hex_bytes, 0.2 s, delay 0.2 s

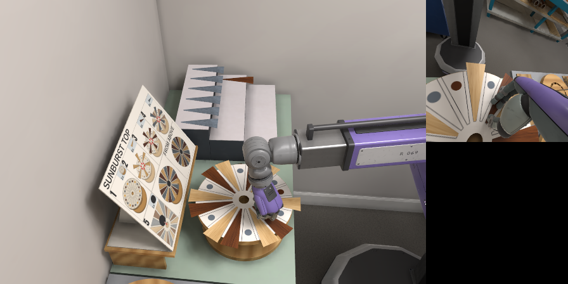R 104 959 711, -28 91 31, 62 42 -67, 20, tips 15 29 122, 24 64 122, 7 64 122, -8 31 78, -18 32 70. Base. Camera 1109, -3 69 72, 100 4 0

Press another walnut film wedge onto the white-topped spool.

7FF850849800800800C31800800800800800800800800800800800800800800800800800800
